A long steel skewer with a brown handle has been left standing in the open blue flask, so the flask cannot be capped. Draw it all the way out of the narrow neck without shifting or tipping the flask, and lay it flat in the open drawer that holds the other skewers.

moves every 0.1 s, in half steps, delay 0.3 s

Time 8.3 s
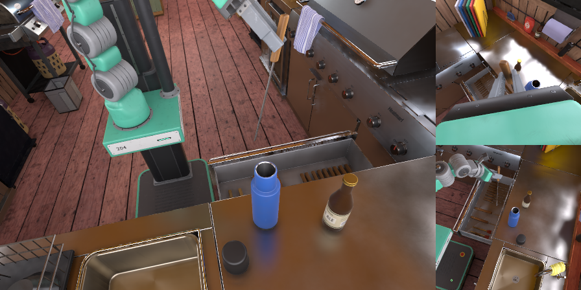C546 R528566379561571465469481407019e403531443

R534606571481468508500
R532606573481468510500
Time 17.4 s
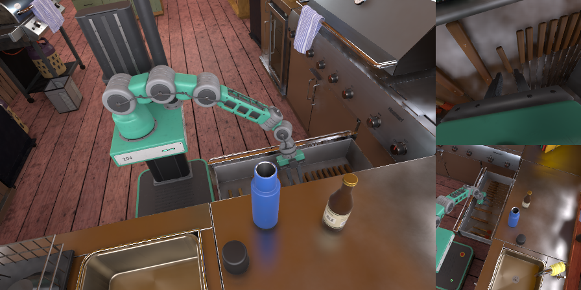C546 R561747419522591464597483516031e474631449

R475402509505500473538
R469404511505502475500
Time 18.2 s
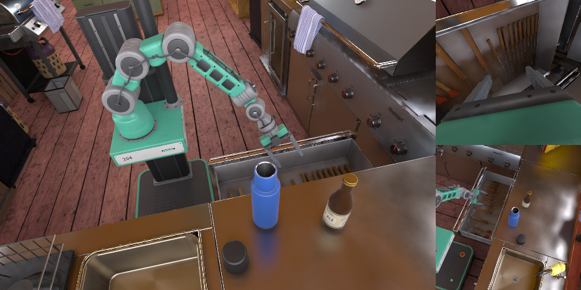C546 R550708423550581468587452515090e458581448

hold
hold
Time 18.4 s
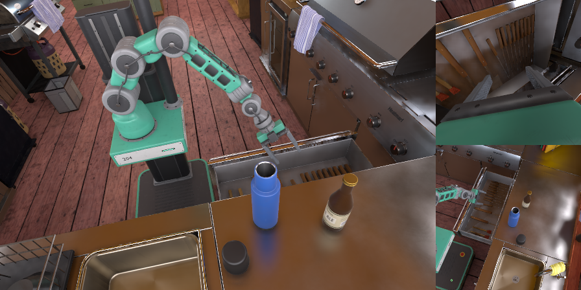C546 R549704424550580468586452514090e456579448

hold
hold
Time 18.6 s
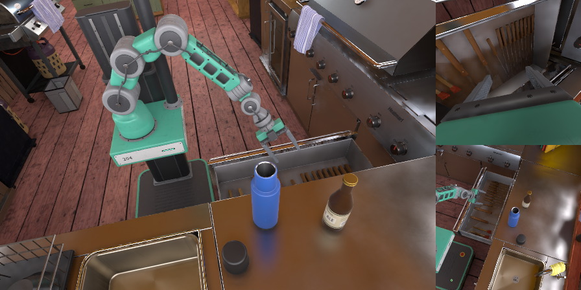C546 R549704424550581468586452514090e455578448

hold
hold
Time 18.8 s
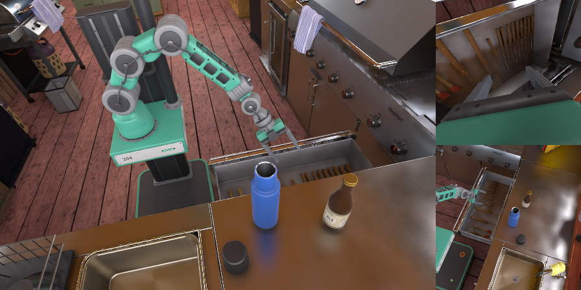C546 R549704423550581468586452514090e456578448

hold
hold
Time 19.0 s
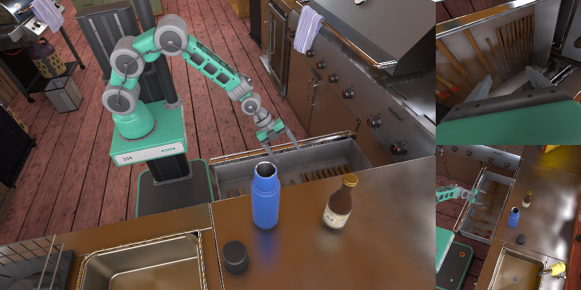C546 R549704423550581468587452514090e456578448

hold
hold
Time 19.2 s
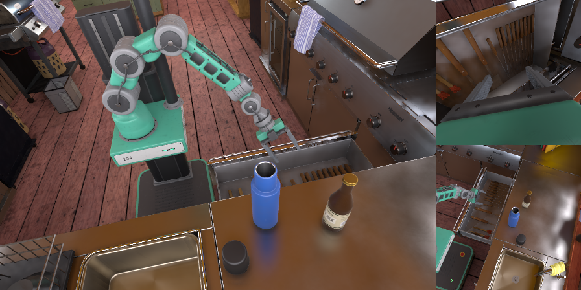C546 R549704423550581468587452514090e456578448

hold
hold
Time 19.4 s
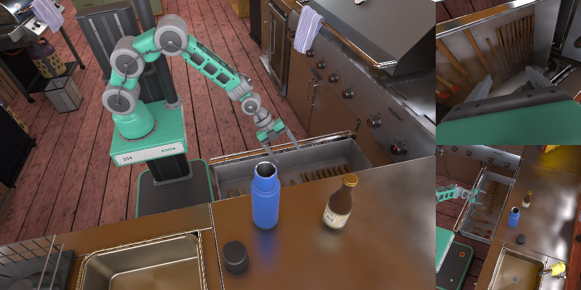C546 R549704423550581468587452514090e456578448

done
